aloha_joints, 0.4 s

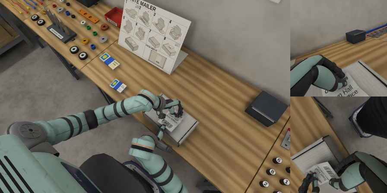R joints 34 12 -51 126 54 -138 -70, 406 -15 960, 96 13 -26, -27 2 -96, 15, tips 12 26 104, 18 53 106, 4 53 105. L joints 36 13 -29 101 50 -84 75, 500 -28 932, -6 -53 -85, -99 13 -1, 3, tips 13 -31 105, 18 -48 106, 4 -46 104. Torso joints 284. Base. Camera 213 -143 1678, 32 35 -88, 63 -77 -8
[0.636, 0.223, -0.510, 1.764, 0.880, -1.467, 1.306, 0.04, 0.013, -0.031, 0.105, 0.018, -0.048, 0.106, 0.004, -0.046, 0.104, 0.593, 0.217, -0.886, 2.200, 0.938, -2.409, -1.218, 0.19, 0.012, 0.026, 0.104, 0.018, 0.053, 0.106, 0.004, 0.053, 0.105, 0.284, 0.000, 0.000, 0.000]

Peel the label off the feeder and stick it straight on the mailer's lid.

[0.634, 0.222, -0.512, 1.751, 0.877, -1.455, 1.297, 0.13, 0.013, -0.030, 0.105, 0.017, -0.048, 0.106, 0.003, -0.061, 0.110, 0.594, 0.217, -0.887, 2.204, 0.951, -2.420, -1.207, 0.14, 0.012, 0.025, 0.104, 0.018, 0.050, 0.105, 0.004, 0.050, 0.103, 0.283, 0.000, 0.000, 0.000]
